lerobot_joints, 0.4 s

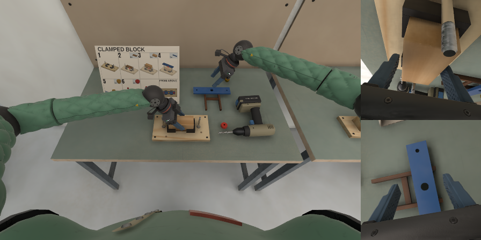R joints 64 44 -77 87 -85 64 -54, 850 -185 883, 1 50 -87, 100 -2 0, 71. L joints 55 42 -83 117 -111 55 -20, 598 -7 848, 0 -55 -84, 100 -1 1, 70. Torso joints 764. Base. Head 0 54. Camera 137 -1 1513, 58 0 -82, 0 -100 0
{"right_j1.pos": 63.9, "right_j2.pos": 44.1, "right_j3.pos": -77.1, "right_j4.pos": 87.1, "right_j5.pos": -84.7, "right_j6.pos": 63.7, "right_j7.pos": -54.2, "right_grip.pos": 65, "left_j1.pos": 55.1, "left_j2.pos": 42.1, "left_j3.pos": -82.9, "left_j4.pos": 117.2, "left_j5.pos": -110.8, "left_j6.pos": 55.0, "left_j7.pos": -19.8, "left_grip.pos": 63, "t1.pos": 764.2, "forward.pos": 0.0, "left.pos": 0.0, "turn_left.pos": 0.0, "pan.pos": 0.0, "tilt.pos": 54.3}

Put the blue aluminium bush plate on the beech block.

{"right_j1.pos": 63.6, "right_j2.pos": 43.8, "right_j3.pos": -77.1, "right_j4.pos": 86.7, "right_j5.pos": -84.8, "right_j6.pos": 63.4, "right_j7.pos": -54.5, "right_grip.pos": 65, "left_j1.pos": 55.1, "left_j2.pos": 42.1, "left_j3.pos": -82.9, "left_j4.pos": 117.1, "left_j5.pos": -110.8, "left_j6.pos": 55.0, "left_j7.pos": -19.8, "left_grip.pos": 68, "t1.pos": 764.1, "forward.pos": 0.0, "left.pos": 0.1, "turn_left.pos": 0.0, "pan.pos": 0.1, "tilt.pos": 54.2}
